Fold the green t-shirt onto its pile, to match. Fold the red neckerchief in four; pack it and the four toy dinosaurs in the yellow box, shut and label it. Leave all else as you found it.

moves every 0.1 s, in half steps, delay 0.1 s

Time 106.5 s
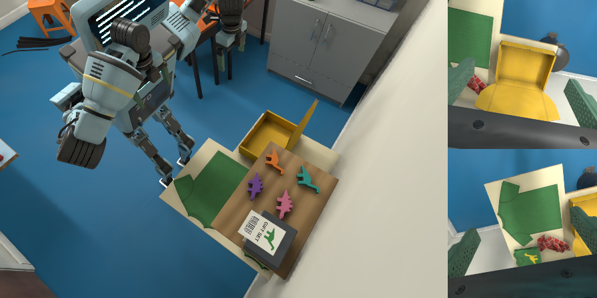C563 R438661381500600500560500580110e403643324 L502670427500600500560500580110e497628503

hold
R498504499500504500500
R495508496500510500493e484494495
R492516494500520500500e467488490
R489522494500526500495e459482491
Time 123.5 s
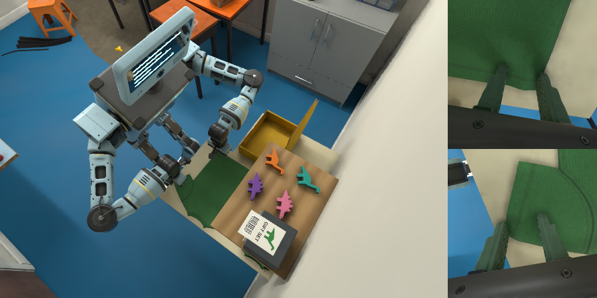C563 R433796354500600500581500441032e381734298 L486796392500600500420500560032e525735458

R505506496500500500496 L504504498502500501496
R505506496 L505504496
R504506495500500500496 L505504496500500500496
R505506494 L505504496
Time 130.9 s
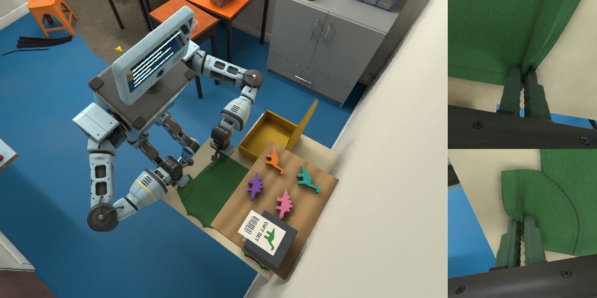C563 R436796352499600500581500441007e382733298 L489796389500600500420500560007e525735457

R502484497502500504500 L503496500505500504500
R505472496504500505495 L501492498505500506500
R506462495505500506500 L501488498505500509500
R511458493507500508500 L501486498505500509500
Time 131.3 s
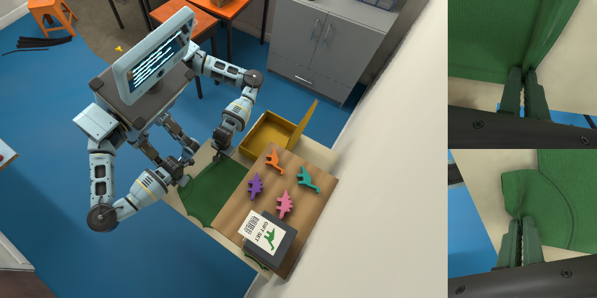C563 R438791351496600503580505441004e383730298 L489795389495600504420494560006e525734457

R513460490507500511500 L502486497507500511495
R517464488505500509500 L505488496508500509500
R519466485505500509500 L505490496508500509500
R522468484507500508500 L505490496507500511500
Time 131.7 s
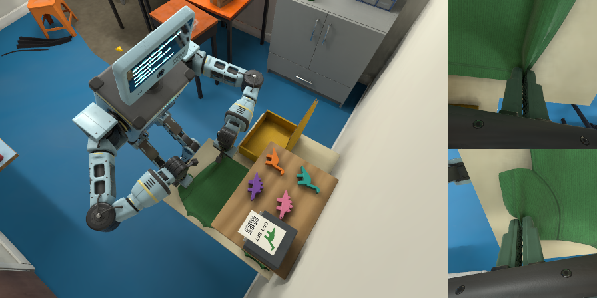C563 R441782348489599507580513441004e386726298 L490792389488599509421485559004e524734455

R523472483507500508500 L505492496505500509500
R526476480505500509500 L505492496507500508500
R529478479505500509500 L506494495508500509500
R530480478507500508500e520488503 L508494493508500509500
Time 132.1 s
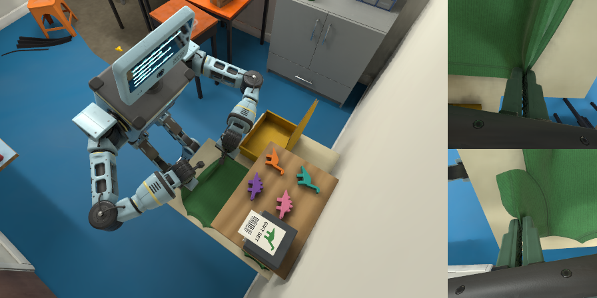C563 R447777344483598512578521442004e390724299 L491790388481597515422476558004e524733454

R530484478505500506500e522486504 L506494495507500508500
R531488476505500506500 L506494495505500509500
R530492478505500506500 L508496496505500509500
R526494482505500506500 L506500495505500506500
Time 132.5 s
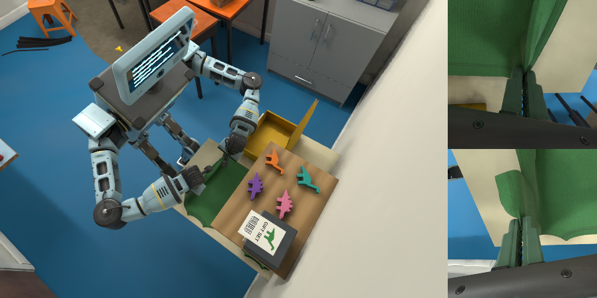C563 R454774339478596517577528443004e395723300 L493789387474595519424468557004e523734452

R518496486 L504500495505500504500
R509498492500500503500
hold
hold
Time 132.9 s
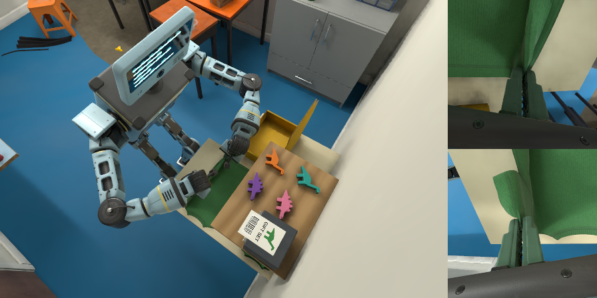C563 R456773337475595518576530443004e398722301 L493789386473594521425466556004e522734450

hold
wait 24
R508500496502500501500 L503498500500500503500
R516502489503500502500 L504498498504500505500
R523502483505500506500 L505500496505500506500
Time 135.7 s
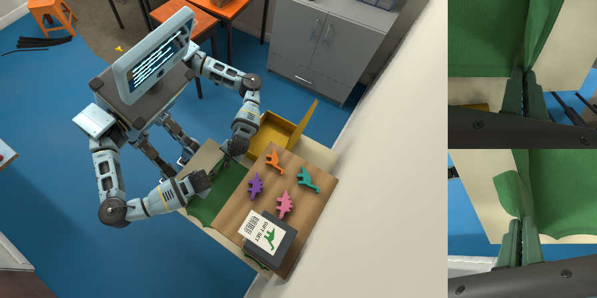C563 R457773337475595518576531443004e399723301 L494789386472594521425465556004e522734450

R527504478505498506500 L505500494507500508500
R530506478505500506500 L508500493507500508500
R530510478504500508500 L506502495505500509500
R529514479505500509500 L506502495505500509500
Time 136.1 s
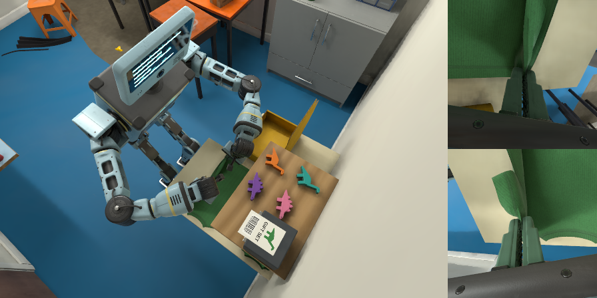C563 R463774332470593522575537445004e406724304 L495789385466591526427458554004e521735447

R529516479507500508500e533494516 L508502496507500508500
R528520481505500506500e535488517 L506502495507502508500
R528520481505500506500e535498520 L505504496507502508500
R523524483505500506500 L505506496505500509500
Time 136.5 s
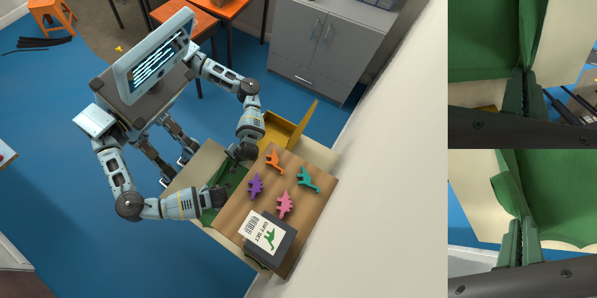C563 R469778328464590526572544447004e414723308 L496789384461587530431450552004e519736444

R521530483505500509500 L505506496507500511500
R518532486505500509500 L505506496508500509500
R516534489507500508500 L504508498508500509500
R513536490505498506500 L501508498507500511500e490498480
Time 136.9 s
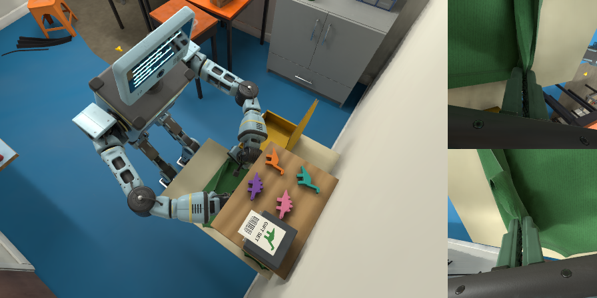C563 R474785324458585531568552449004e421727314 L497791383454581535435442549004e517737440

R511536493504498508500 L501508498507500511500e490494480
R505530496504500508500 L501506498507500508500e491496483
R501522498504500505500 L501506498504500505500
R500512500
